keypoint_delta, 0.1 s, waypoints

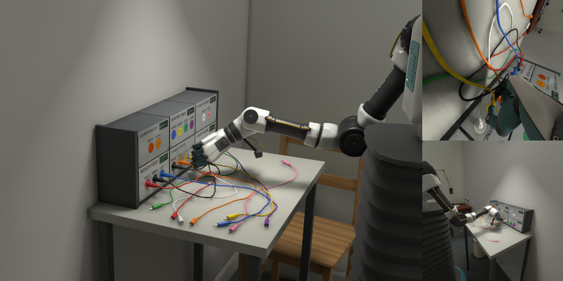R -43 572 1603, -75 46 48, -39 27 -88, 1, tips 17 34 106, 19 57 108, 7 45 63, -11 43 56, -22 42 51. Base. Camera 621, 1 30 95, 100 -2 0

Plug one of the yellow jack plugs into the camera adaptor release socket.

R504500498499503495503501503t501505498i501494497m500500500r500500500l501499501 B500500500
